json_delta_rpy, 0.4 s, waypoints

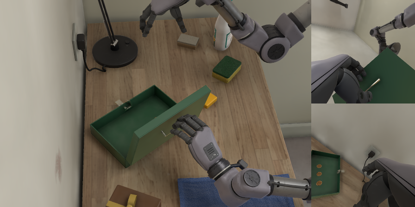R 614 -191 259, 0 0 -100, 100 0 0, 96, tips 15 -12 123, 26 105 124, 5 106 125, -16 106 122, -40 102 103. L 584 115 165, 61 -74 -28, -11 27 -96, 36, tips 15 -19 123, 23 -73 125, 5 -68 125, -13 -67 121, -32 -67 110. Camera 719 1011 1262, -4 -67 -74, -100 7 0

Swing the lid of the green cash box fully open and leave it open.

{"right": {"position": {"x": -0.3, "y": 0.3, "z": -0.1}}, "left": {"position": {"x": -24.5, "y": 29.0, "z": 28.6}, "rotation": {"roll": 5.5, "pitch": 3.8, "yaw": 0.3}, "grip": 0.55, "thumb": {"thumb_x": -0.1, "thumb_y": 7.0, "thumb_z": 1.1}, "index": {"index_x": 0.7, "index_y": -7.4, "index_z": 0.7}, "middle": {"middle_x": 0.0, "middle_y": -11.4, "middle_z": 0.5}, "ring": {"ring_x": -1.1, "ring_y": -13.5, "ring_z": 0.0}, "little": {"little_x": -2.8, "little_y": -13.7, "little_z": 0.0}}}
